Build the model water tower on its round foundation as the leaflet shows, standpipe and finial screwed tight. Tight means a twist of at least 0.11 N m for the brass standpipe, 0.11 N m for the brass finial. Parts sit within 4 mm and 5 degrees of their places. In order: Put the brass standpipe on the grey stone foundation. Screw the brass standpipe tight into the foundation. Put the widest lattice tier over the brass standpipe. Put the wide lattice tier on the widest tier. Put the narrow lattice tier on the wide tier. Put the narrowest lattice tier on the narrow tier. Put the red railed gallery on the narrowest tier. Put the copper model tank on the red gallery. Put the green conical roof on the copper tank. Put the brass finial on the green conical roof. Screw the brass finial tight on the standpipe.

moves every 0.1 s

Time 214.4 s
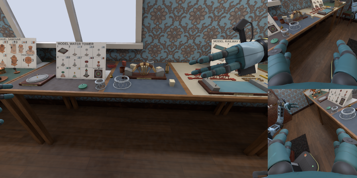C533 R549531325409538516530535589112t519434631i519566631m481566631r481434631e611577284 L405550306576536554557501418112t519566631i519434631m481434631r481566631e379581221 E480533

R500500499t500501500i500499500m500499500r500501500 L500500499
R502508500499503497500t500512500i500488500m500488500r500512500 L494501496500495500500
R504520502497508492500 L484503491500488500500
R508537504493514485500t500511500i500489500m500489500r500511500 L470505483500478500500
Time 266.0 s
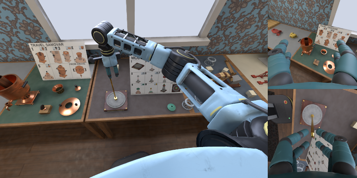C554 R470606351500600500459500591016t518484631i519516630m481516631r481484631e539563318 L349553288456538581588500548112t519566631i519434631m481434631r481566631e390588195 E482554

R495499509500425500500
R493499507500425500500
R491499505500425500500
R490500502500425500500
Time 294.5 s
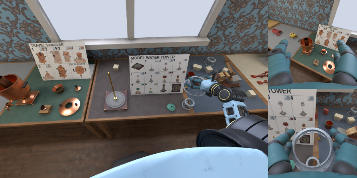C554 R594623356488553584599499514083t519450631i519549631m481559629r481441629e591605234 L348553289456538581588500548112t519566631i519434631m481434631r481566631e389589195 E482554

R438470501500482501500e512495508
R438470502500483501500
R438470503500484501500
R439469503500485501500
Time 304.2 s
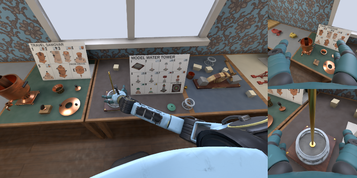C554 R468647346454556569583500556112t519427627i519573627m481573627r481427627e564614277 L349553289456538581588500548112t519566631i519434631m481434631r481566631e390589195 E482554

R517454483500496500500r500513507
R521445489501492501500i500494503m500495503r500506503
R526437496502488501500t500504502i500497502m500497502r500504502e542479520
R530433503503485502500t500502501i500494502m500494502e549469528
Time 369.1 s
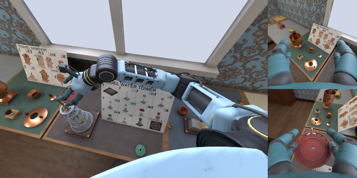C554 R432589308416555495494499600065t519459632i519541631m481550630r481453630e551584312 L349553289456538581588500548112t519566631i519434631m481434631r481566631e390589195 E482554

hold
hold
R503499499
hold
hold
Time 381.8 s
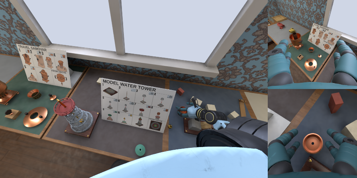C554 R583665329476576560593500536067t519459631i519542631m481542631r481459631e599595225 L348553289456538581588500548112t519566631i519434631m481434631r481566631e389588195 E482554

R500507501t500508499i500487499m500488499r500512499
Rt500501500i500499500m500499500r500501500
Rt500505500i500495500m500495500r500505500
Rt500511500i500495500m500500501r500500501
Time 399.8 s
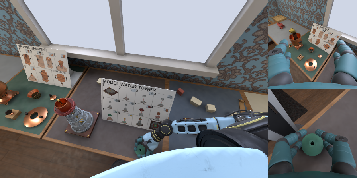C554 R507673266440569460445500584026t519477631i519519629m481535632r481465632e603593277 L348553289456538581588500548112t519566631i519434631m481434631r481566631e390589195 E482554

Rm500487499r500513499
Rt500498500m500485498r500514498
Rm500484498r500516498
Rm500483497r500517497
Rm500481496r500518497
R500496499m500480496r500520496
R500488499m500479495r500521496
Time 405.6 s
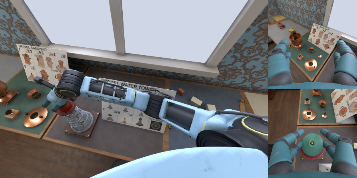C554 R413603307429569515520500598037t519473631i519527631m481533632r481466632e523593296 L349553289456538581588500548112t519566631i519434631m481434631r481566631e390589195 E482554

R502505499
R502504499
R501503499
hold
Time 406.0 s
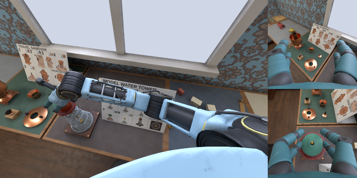C554 R413605307429569515520500598037t519473631i519527631m481533632r481466632e524594295 L349553289456538581588500548112t519566631i519434631m481434631r481566631e390589195 E482554

hold
hold
Rt500486500i500514500m500468489r500533489
Rt500480500i500521500m500475493r500526493
Ri500519500m500477494r500524494
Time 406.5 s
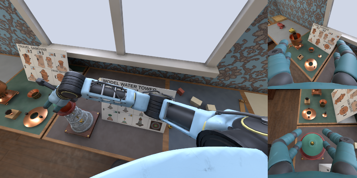C554 R413605307429569515520500598056t519463631i519535631m481534632r481466632e523594295 L349553289456538581588500548112t519566631i519434631m481434631r481566631e390589195 E482554

Rm500479495r500522495
Rm500481496r500519496
Rm500483496r500517496
Rm500486497r500514497
Rm500488497r500512497
Rm500490498r500510498
Rm500493499r500508499
Rm500495499r500505499
Rm500497500r500503500
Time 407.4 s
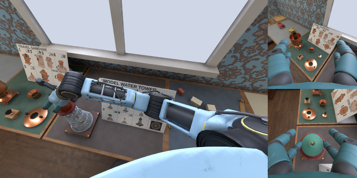C554 R413605307429569515520500598077t519453631i519547631m481536631r481464631e523594295 L349553289456538581588500548112t519566631i519434631m481434631r481566631e390589195 E482554

Rm500499500r500501500
Rm500502500r500499500
Rm500504500r500497500
Rm500505500r500495500
Rm500508500r500493500
Rm500508500r500492500
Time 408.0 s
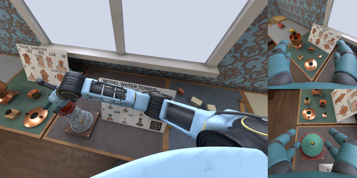C554 R413605307429569515520500598077t519453631i519547631m481541631r481459631e523594295 L349553289456538581588500548112t519566631i519434631m481434631r481566631e390589195 E482554

Rm500507500r500493500
Rr500495500
hold
hold
R506492498t500497500i500503500m500503500r500496500
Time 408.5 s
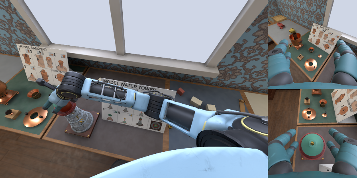C554 R413605307429569515520500598077t519453631i519547631m481547631r481454631e523594295 L349553289456538581588500548112t519566631i519434631m481434631r481566631e390589195 E482554

R511484497m500503500
R517474496r500497500
R522467496t500507500i500494500m500494500r500506500
R532463497500497500500t500512500i500488500m500489500r500511500
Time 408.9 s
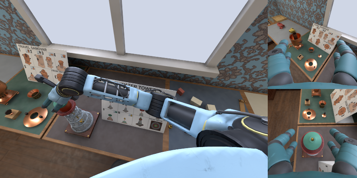C554 R417598306429569515520500598081t519452631i519549631m481548631r481451631e525593297 L349553289456538581588500548112t519566631i519434631m481434631r481566631e390589195 E482554

R543463498500493500500t500512500m500489500r500511500e522496516
R557468502500489499500t500512500i500488500m500489500r500511500e536500518
R569474505500486499500t500510500i500489500m500488500r500512500e546502517
R577480506499484498500t500505500i500495500m500495500e553504514
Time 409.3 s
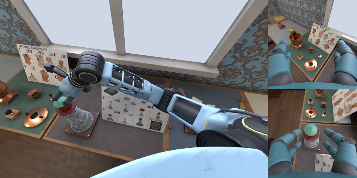C554 R434587307428569508510499599052t519467631i519535631m481535631r481464631e536593302 L349553289456538581588500548112t519566631i519434631m481434631r481566631e390589195 E482554

R580484506499484497500t500504500i500495500m500495500r500505500
R581488505500484496500i500497499m500497499r500503499
R581491504500485496500t500508499i500489498m500489498r500509498
R582494503500486495500t500502499i500496499m500496499r500505499
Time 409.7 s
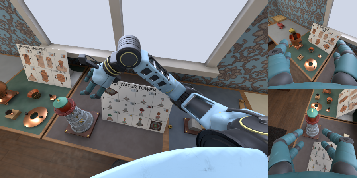C554 R460582309429571495493499600042t519471631i519529631m481529631r481471631e555595305 L349553289456538581588500548112t519566631i519434631m481434631r481566631e390589195 E482554

R582497503500487495500t500499500i500500501m500499500r500500501
R583500502500488494500t500497501i500503501m500503501r500497501
R582503501501489493500e567487485
R582506500501490492500e569483479
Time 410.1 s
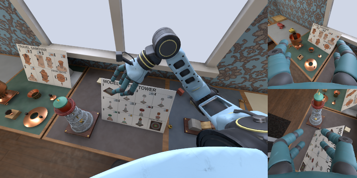C554 R488582310434574487479499598041t519471631i519528631m481528631r481472631e576594301 L349553289456538581588500548112t519566631i519434631m481434631r481566631e390589195 E482554

R582508499501491492500e573476472
R581512497501492492500e572473462
R580515496502493491500e565474454
R579520494502494490500e555477447
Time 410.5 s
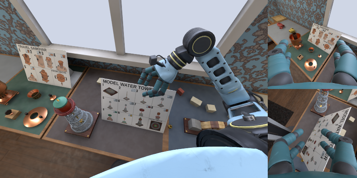C554 R515585310442580483471499596041t519471631i519529631m481529631r481471631e601587289 L348553289456538581588500548112t519566631i519434631m481434631r481566631e390589195 E482554

R577524493502494489500e542487443
R574530492503495489500e531491441
R572535491503496488500e524492439
R569541490503498487500e520488438
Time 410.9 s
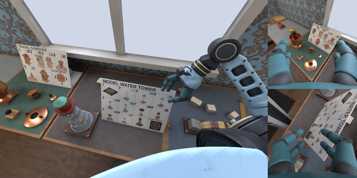C554 R540595309451586484466499594041t519471631i519529631m481529631r481471631e612584268 L348553289456538581588500548112t519566631i519434631m481434631r481566631e389589195 E482554

R566546489503499486500e514488439
R560553488504500486500e505494441
R554559487504501485500
R545565487504502485500
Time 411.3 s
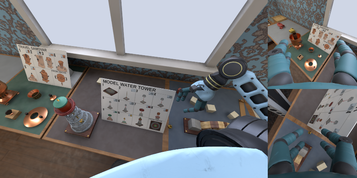C554 R560613306463592488466499594041t519471631i519529631m481529631r481471631e615583248 L348553289456538581588500548112t519566631i519434631m481434631r481566631e389589195 E482554

R537570487504503484500e489506458
R526574489505504484500
R516577491505505483500
R504578494505507483500
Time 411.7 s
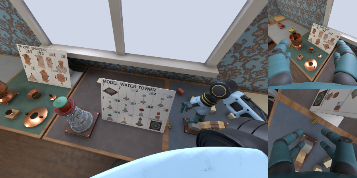C554 R571637303479598493470500595041t519471631i519529631m481529631r481471631e612585236 L348553289456538581588500548112t519566631i519434631m481434631r481566631e389589195 E482554

R495577497505507483500
R488567500504507485500
R486552501504505488500
R489532501503503493500
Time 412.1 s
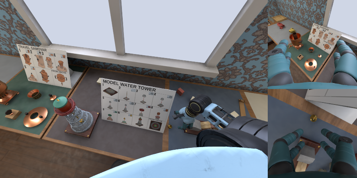C554 R568661303496600498478501598041t519471631i519529631m481529631r481471631e609590240 L348553289456538581588500548112t519566631i519434631m481434631r481566631e389589195 E482554

hold
R498505500501501499500
hold
hold
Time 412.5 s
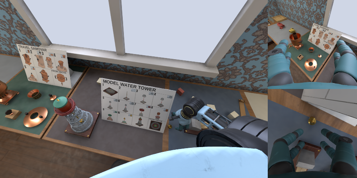C554 R567664303499600500479500598041t519471631i519529631m481529631r481471631e608592241 L348553289456538581588500548112t519566631i519434631m481434631r481566631e390589195 E482554

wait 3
R500501499
hold
hold
R500500500
hold
hold
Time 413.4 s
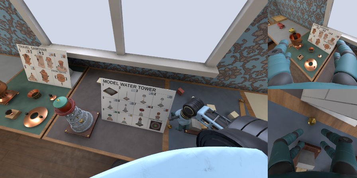C554 R567665303499600500479500598041t519471631i519529631m481529631r481471631e608592241 L348553289456538581588500548112t519566631i519434631m481434631r481566631e390589195 E482554

hold
R498510498
R495520497
R493524497
R493522497t500505500i500496500m500496500r500504500
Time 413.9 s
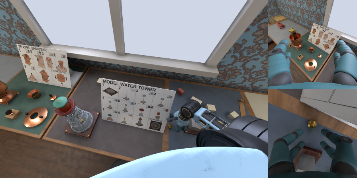C554 R565670303500600500480500598041t519471631i519529631m481529631r481471631e607594242 L348553289456538581588500548112t519566631i519434631m481434631r481566631e390589195 E482554

R494520498t500507498i500491498m500491498r500509498
R495519498t500504500i500496500m500496500r500504500
R497513499t500507498i500489497m500489497r500511497
Rt500499501i500501501m500501501r500499501
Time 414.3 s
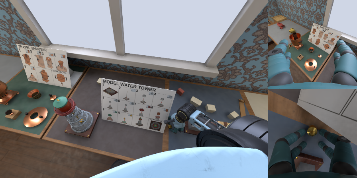C554 R563676302500600500479500598029t519477631i519522630m481523630r481478630e604597242 L348553289456538581588500548112t519566631i519434631m481434631r481566631e390589195 E482554

R500502499
Rt500503501i500498502m500498502r500502502
Rm500496501r500504501
Rt500505500i500495500r500505500
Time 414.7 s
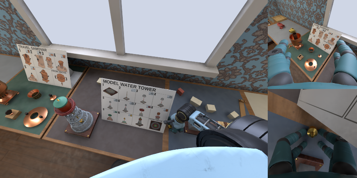C554 R563677302500600500479500598024t519480631i519520631m481521631r481479632e604597242 L348553289456538581588500548112t519566631i519434631m481434631r481566631e390589195 E482554

Rt500506500i500494500m500494500r500506500
Rt500506498i500490497m500490497r500510497
Rt500514494i500479491m500479491r500521491
Rt500518491i500471485m500473486r500526486
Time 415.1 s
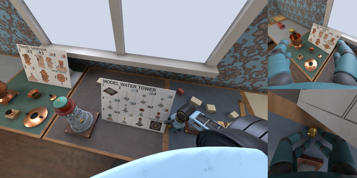C554 R563677302499600500479500598017t519484630i519517631m481507628r481493628e604597242 L348553289456538581588500548112t519566631i519434631m481434631r481566631e390589195 E482554

Rt500515494i500475488m500482491r500517491
Ri500476490m500489495r500511495
Rt500513495i500477490m500490495r500510495
Rt500512496i500478491m500491496r500509496
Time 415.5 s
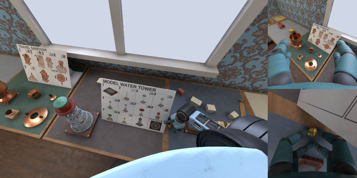C554 R563677302499600500480500598016t519485630i519517631m481506627r481494627e604597242 L348553289456538581588500548112t519566631i519434631m481434631r481566631e390589195 E482554

Ri500479491m500492496r500508496
Rt500511496
R502496499i500481492m500493497r500507497
R505489499t500510496m500494497r500506497
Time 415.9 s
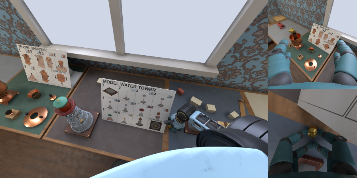C554 R564676302499600500480500598017t519484630i519517631m481506627r481494627e604597242 L348553289456538581588500548112t519566631i519434631m481434631r481566631e390589195 E482554

R509478498i500482493m500494498r500506498
R513467497t500510497m500495498r500505498
R517454498
R521441502500501500500
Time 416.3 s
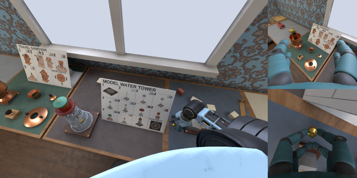C554 R568664301499600500480500598017t519484631i519517631m481506628r481494628e608591240 L348553289456538581588500548112t519566631i519434631m481434631r481566631e390589195 E482554

R521432510500502500500t500510497i500484494m500496498r500504498
R518428521t500509497
R512431534500501499500t500508497i500486495m500497499r500503499
R507435546m500498499r500502499
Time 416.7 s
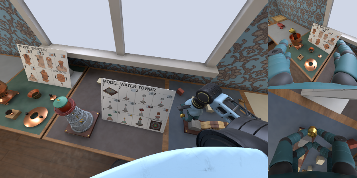C554 R573641310499600501481499598017t519484631i519517631m481507628r481494628e612586242 L348553289456537581588500548112t519566631i519434631m481434631r481566631e390589196 E482554

R502442556500499499500i500487495m500499499r500501499
R498448563501498500500t500507498i500487496
R494455563501497500500
R490462558501496500500t500508497i500486495m500497499r500503499e505461566
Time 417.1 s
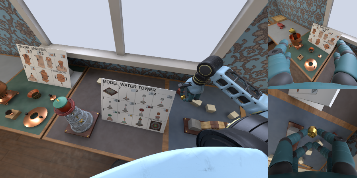C554 R572624330500600500479499598017t519483631i519517631m481507628r481493628e615581264 L348553289456538581588500548112t519566631i519434631m481434631r481566631e389589195 E482554

R488467552501496500500e503451559
R484470543501496501500e497459549
R478472534502497501500m500498499r500502499e486487540
R470473527502496501500e476511537
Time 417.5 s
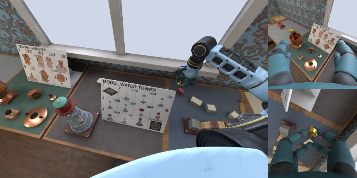C554 R566614344500600501474499597017t519484631i519517631m481507628r481493628e614569282 L348553289456538581588500548112t519566631i519434631m481434631r481566631e389589195 E482554

R457473521502494501500e469517540
R443471517501491501500e464510545
R431471514501489501500e459498549
R425471512502488501500e456489549
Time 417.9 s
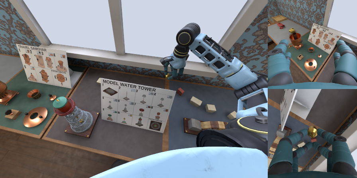C554 R543604350499600501463499593017t519484631i519517631m481507628r481493628e598572301 L348553289456538581588500548112t519566631i519434631m481434631r481566631e390589195 E482554

R423473511502487501500e453481547
R422475511502486501500e451474544
R429478511501486501500e451471538
R440481510501487501500e457472529
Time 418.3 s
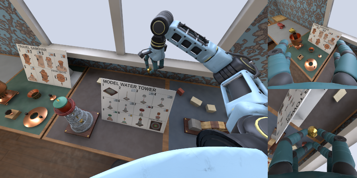C554 R521597354499600502450498587017t519484631i519517631m481507628r481493628e586566312 L349553288456538581588500548112t519566631i519434631m481434631r481566631e390589195 E482554

R458486507501491501500e469480518
R477492503
hold
hold
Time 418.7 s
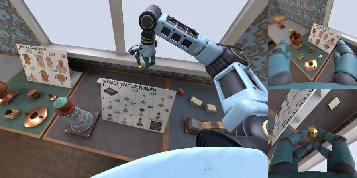C554 R513595355499600502445497584017t519484631i519517631m481507628r481493628e578560317 L349553288456538581588500548112t519566631i519434631m481434631r481566631e390589195 E482554

R501500499501499501500
hold
Ri500485494m500497499r500503499
hold
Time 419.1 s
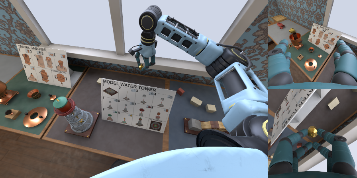C554 R513595355498600503445496583017t519484631i519517631m481507628r481493628e578561316 L349553288456538581588500548112t519566631i519434631m481434631r481566631e390589195 E482554

B497505503
B492515508
B486525514
B480535519
